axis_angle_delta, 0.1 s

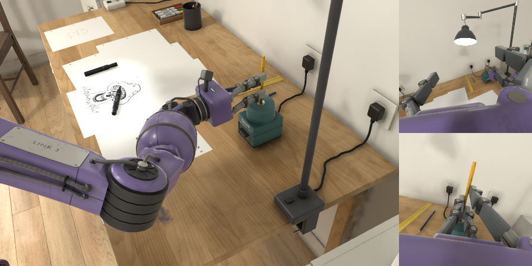R 615 -627 191, 75 -66 0, -66 -75 0, 7. L 508 -111 533, 51 -86 -7, -86 -51 2, 128. Camera -174 -791 768, 67 29 -68, 33 -94 -8

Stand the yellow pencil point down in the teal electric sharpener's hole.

right position: 0.0 0.0 -0.6; rotation: 0.02 0.92 -0.39 0.1; gripper: 0.0
left position: 0.0 0.0 0.0
